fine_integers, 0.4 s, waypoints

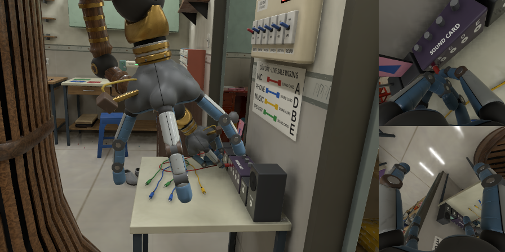R 397 -459 1049, 25 0 -97, 1 100 0, 195, tips 0 -110 179, 109 0 179, 0 109 179, -109 0 179. L 599 54 824, 66 0 -75, 0 -100 0, 1, tips 0 3 172, -26 0 110, -2 -18 172, 15 0 140. Base. Camera 356 -945 1248, 11 96 -26, 99 -10 4
39650,-45858,104872,94,28843,37,19540,0,-10963,17891,10944,2,17897,-1,10941,17898,-10942,2,17897,59883,5378,82415,29361,-1,11135,137,0,268,17225,-2648,5,11019,-223,-1830,17233,1474,10,13958,0,0,0

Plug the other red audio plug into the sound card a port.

39858,-45861,104790,93,28854,33,19540,0,-10956,17894,10935,2,17900,-1,10935,17900,-10935,2,17900,59954,5544,82327,29283,-23,11241,0,0,-529,16705,-2595,6,11395,119,80,16011,2157,10,12770,51,-10,-5
